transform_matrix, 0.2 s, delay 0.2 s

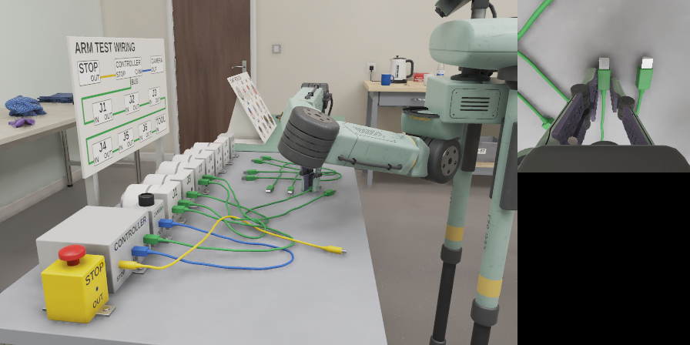R 495 -133 19, 0 0 -100, -80 60 0, 15. Base. Camera 462 1048 398, 15 -95 -28, -99 -15 0
matrix: -0.598 -0.801 -0.004 0.495 -0.801 0.598 0.002 -0.133 0.000 0.004 -1.000 0.019; gripper: 0.015
base: 0.000 0.000 0.000

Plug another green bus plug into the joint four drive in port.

matrix: -0.570 -0.822 -0.004 0.504 -0.822 0.570 0.002 -0.133 0.000 0.005 -1.000 0.031; gripper: 0.000
